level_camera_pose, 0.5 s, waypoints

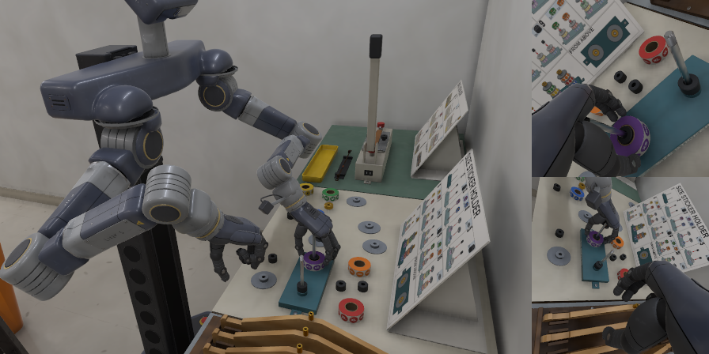R -77 489 607, 1 100 0, 79 -1 61, 44, tips 15 17 124, 24 76 125, 6 76 125, -10 40 66, -21 39 59. L 90 652 844, 0 100 0, -88 0 48, 55, tips 16 -11 124, 23 -81 125, 6 -81 125, -10 -43 56, -22 -42 51. Base. Camera 697, -2 45 89, 100 5 0
R481622402501600500579499561044t500500500i500500500m500500500r500500500l500500500 L522663461500600500412500548055t500500500i500500500m500500500r500500500l500500500 B500500500

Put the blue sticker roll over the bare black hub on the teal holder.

Rt500499500l499500499 L522638462500600500413500549076t499510500i500489500m500489500r500502507l500502506
